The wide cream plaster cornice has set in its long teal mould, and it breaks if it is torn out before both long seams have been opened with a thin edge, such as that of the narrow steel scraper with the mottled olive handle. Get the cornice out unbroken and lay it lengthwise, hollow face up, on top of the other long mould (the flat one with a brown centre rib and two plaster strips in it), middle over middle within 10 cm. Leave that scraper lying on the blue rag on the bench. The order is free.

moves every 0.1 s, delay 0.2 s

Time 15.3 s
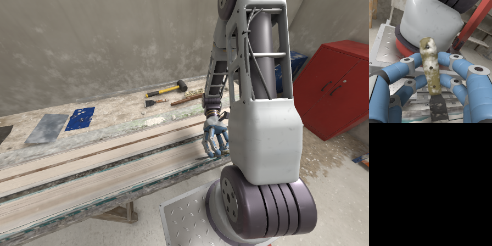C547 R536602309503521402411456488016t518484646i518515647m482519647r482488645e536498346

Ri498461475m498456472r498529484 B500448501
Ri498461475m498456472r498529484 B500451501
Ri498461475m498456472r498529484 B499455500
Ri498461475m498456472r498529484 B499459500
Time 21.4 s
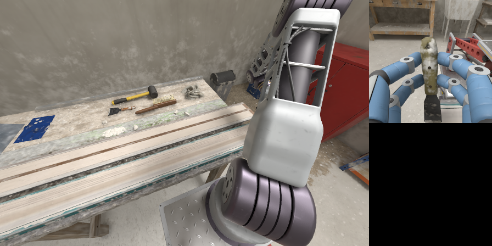C547 R614593352532527409406496465016t519483647i518515646m482515646r482484647e572506348

R476504512507489481500i497472486m497470484r497526488
R478505511506490482500i497472486m497470484r497526488
R482505508505492486500i497472486m497470484r497526488
R488504506504494490500i497472486m497471484r497526488
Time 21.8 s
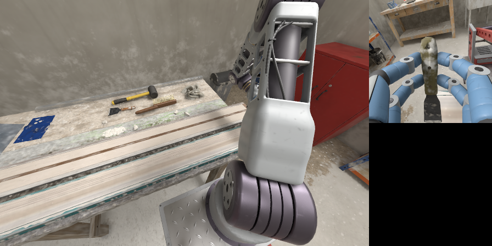C547 R605594358553524419416525453016t519483647i518515646m482516646r482484647e560505350

R494502503502497494500i497472486m497471485r497526488
Ri497472486m497471485r497526488
Ri497472486m497471485r497526488
Ri497472486m497471485r497526488
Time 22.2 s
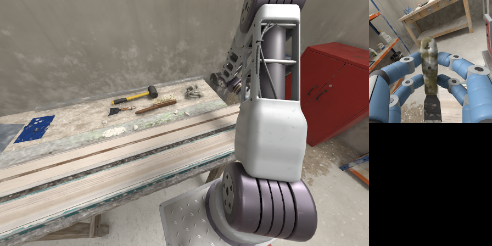C547 R599595360564519425426541447016t519483647i518515646m482516646r482484647e553506352

R500502500i497472486m497471485r497526488
R501508500i497472486m497471485r497526488
R500513500i497472486m497471485r497526488
R495514498i497472487m497471485r497526488
R487511495i497472487m497471485r497526488
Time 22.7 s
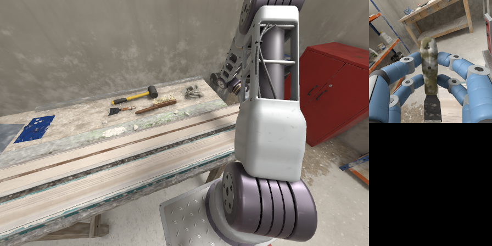C547 R599597360564519425426541447016t519483647i518515646m482516646r482484647e553507353

R481509491i497472486m497471485r497526487
R475506489i497472486m497471485r497526487
R467505487t500525488i498468483m498469483r497532484
R460504485t500527486i498465480m498468481r498538480
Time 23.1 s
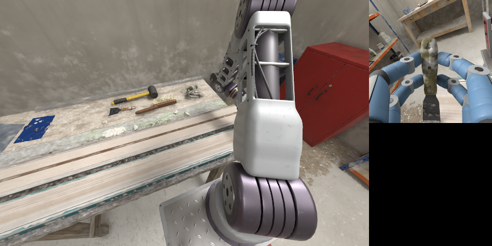C547 R595601358564519425426541447016t519483647i518515647m482515646r482483647e551509355

R454503483t500529484i498461477m498466479r498542476
R450502481t499529484i498461477m498467479r498541477
R448502481i498461477m498467479r498541477
R448502481i498461477m498467479r498541477
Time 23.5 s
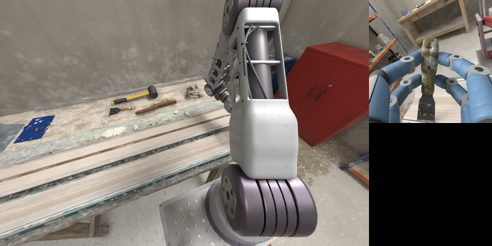C547 R580602352564519425426543448016t520484646i518515647m482512645r482481647e541507354

R448502481i498461477m498467479r498541477
R448502481i498461477m498467480r498541477
R448501481i498461477m498467480r498541477
R448501481i498461477m498468480r498541476
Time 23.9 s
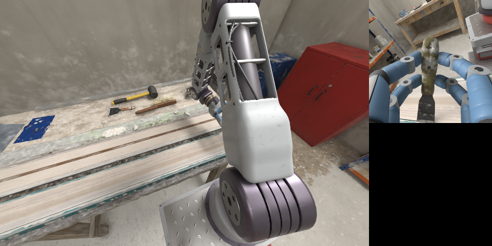C547 R559602344564519425427543448016t520484646i518515647m482512645r482481647e527505351

R448502481i498461477m498468480r498541476
R448502481i498461477m498468480r498541476
R448501481i499461477m499468480r499541476
R448501482i499461477m499468480r499541476
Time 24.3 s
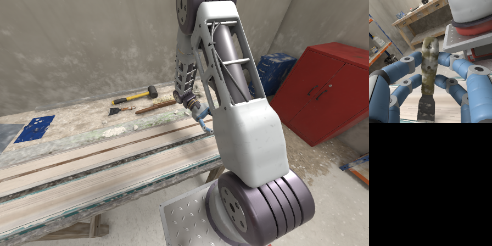C547 R538602336564519426427543448016t520484646i518516647m482512645r482481647e512504346

R448501481i499461477m499468480r499541476
R452502483i499461477m499468480r499541476
R470502489i499461477m499468481r499541476
hold
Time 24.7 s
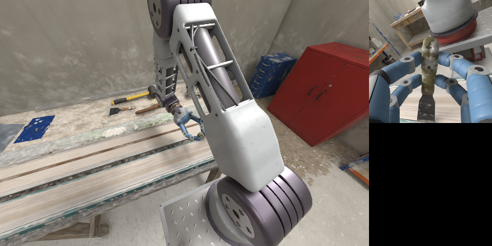C547 R518602328564519426427543448016t520484646i518515647m482512645r482481647e499505340

R498501500
hold
hold
B500502500
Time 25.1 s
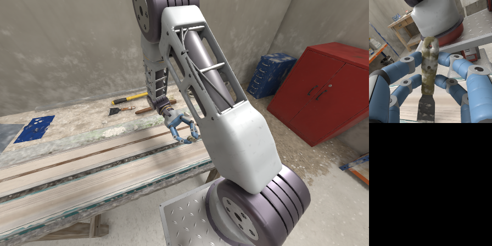C547 R510602325564519425426543448016t520484646i518516647m482512645r482481647e494505337

B500505500
B500510500
B500514500
B500517500
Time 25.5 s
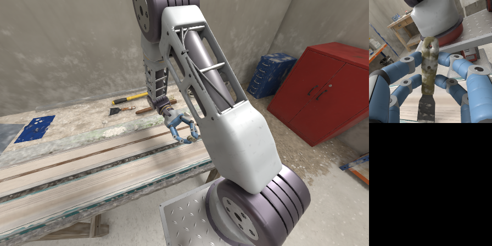C547 R510602325564519425426543448016t520484646i518515647m482512645r482481647e494505337

Rm499469482r499542475 B500520500
B500524500
B501528500
B501532500
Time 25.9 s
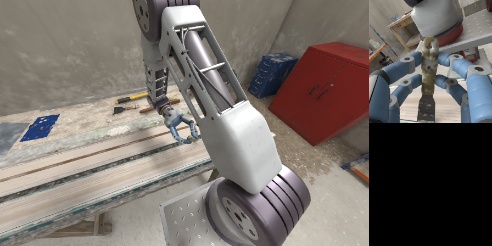C547 R510602325564519425426543448016t520484646i518515647m482512645r482481647e494505337

B500535500
B500538499
B501541499
B501545500
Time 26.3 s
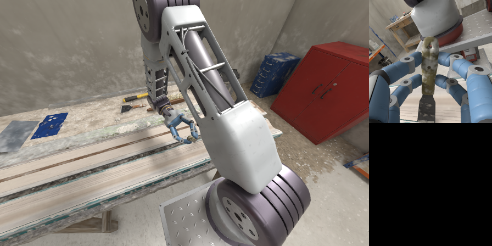C547 R510602325564519425426543448016t520484646i518516647m482512645r482481647e494505337

B500548500
B500551500
B501554500
B501557500
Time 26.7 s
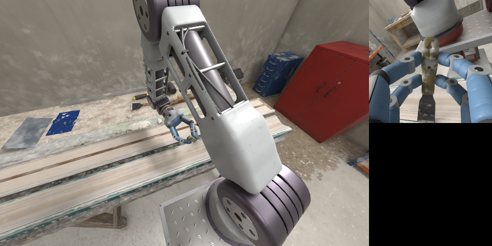C547 R510602325564519425426543448016t520484646i518516647m482512645r482481647e494505337

B500559499
B500562499
Rt498529484i500462478m500469483r500542474 B501564500
B501567500
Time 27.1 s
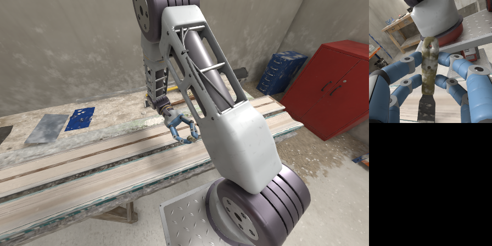C547 R510602325564519425426543448016t520484646i518516647m482512645r482481647e494505337

B501568500
B501570499
B500572499
B500574500
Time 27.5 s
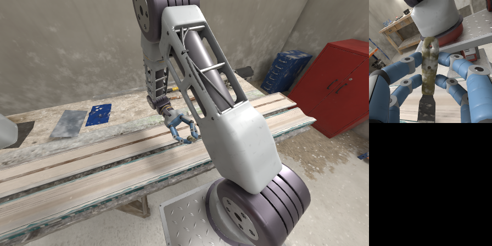C547 R510602325564519425426543448016t519484646i518516647m482512646r482481647e494505337

B501576500
B501577500
B500578499
B500578500
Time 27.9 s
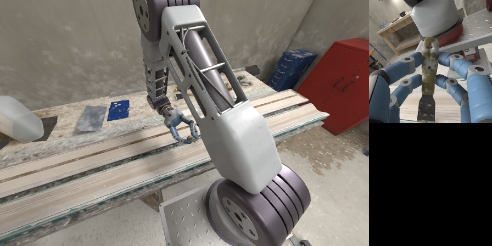C547 R510602325564519425426543448016t519484646i518516647m482512646r482481647e494505337

Ri501461478r501542474 B501579499
Ri501461478m501470484 B501580500
B501581499
B500581500
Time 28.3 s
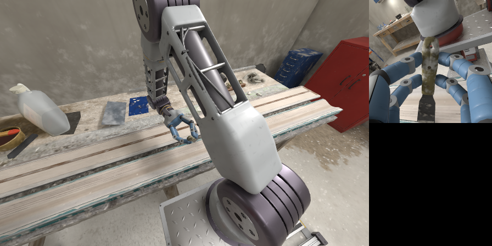C547 R510602325564519425426543448016t519484646i518516647m482512646r482481647e494505337

Ri501461477m501469483r501542473 B500580499
B501580500
B501580500
B500580500
